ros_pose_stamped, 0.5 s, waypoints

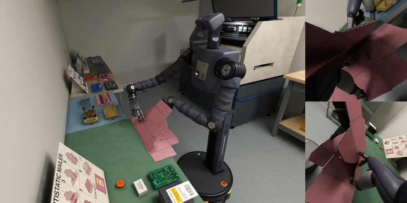R 547 -154 922, 0 -2 -100, 0 100 -2, 75, tips 21 33 125, 37 140 100, 6 106 125, -10 40 67, -21 39 61. L 431 -25 877, -1 -1 -100, -100 -5 1, 96, tips 15 12 123, 21 -106 124, 4 -110 124, -13 -107 122, -28 -104 102. Base. Camera 790 947 1613, -28 -85 -45, -94 34 -5
right_pose: {position: {x: 0.5466, y: -0.1544, z: 0.9221}, orientation: {x: 0.002, y: -1.000, z: 0.010, w: 0.002}}
right_gripper: {position: 0.0750}
right_thumb: {thumb_x: 0.0209, thumb_y: 0.0330, thumb_z: 0.1247}
right_index: {index_x: 0.0372, index_y: 0.1399, index_z: 0.1003}
right_middle: {middle_x: 0.0064, middle_y: 0.1062, middle_z: 0.1250}
right_ring: {ring_x: -0.0098, ring_y: 0.0404, ring_z: 0.0666}
right_little: {little_x: -0.0213, little_y: 0.0386, little_z: 0.0608}
left_pose: {position: {x: 0.4306, y: -0.0249, z: 0.8766}, orientation: {x: 0.725, y: -0.688, z: 0.000, w: 0.005}}
left_gripper: {position: 0.0960}
left_thumb: {thumb_x: 0.0151, thumb_y: 0.0120, thumb_z: 0.1231}
left_index: {index_x: 0.0211, index_y: -0.1060, index_z: 0.1241}
left_middle: {middle_x: 0.0041, middle_y: -0.1098, middle_z: 0.1245}
left_ring: {ring_x: -0.0125, ring_y: -0.1069, ring_z: 0.1216}
left_little: {little_x: -0.0281, little_y: -0.1044, little_z: 0.1022}
base: {forward: 0.0000, left: 0.0000, turn_left: 0.000}

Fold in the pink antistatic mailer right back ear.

right_pose: {position: {x: 0.5664, y: -0.1533, z: 0.9285}, orientation: {x: 0.002, y: -1.000, z: -0.020, w: 0.001}}
right_gripper: {position: 0.0745}
right_thumb: {thumb_x: 0.0204, thumb_y: 0.0330, thumb_z: 0.1245}
right_index: {index_x: 0.0455, index_y: 0.1406, index_z: 0.0964}
right_middle: {middle_x: 0.0060, middle_y: 0.1062, middle_z: 0.1250}
right_ring: {ring_x: -0.0098, ring_y: 0.0406, ring_z: 0.0663}
right_little: {little_x: -0.0211, little_y: 0.0389, little_z: 0.0608}
left_pose: {position: {x: 0.4257, y: -0.0245, z: 0.8631}, orientation: {x: 0.723, y: -0.690, z: -0.024, w: 0.029}}
left_gripper: {position: 0.0899}
left_index: {index_x: 0.0211, index_y: -0.1057, index_z: 0.1242}
left_middle: {middle_x: 0.0059, middle_y: -0.0895, middle_z: 0.1286}
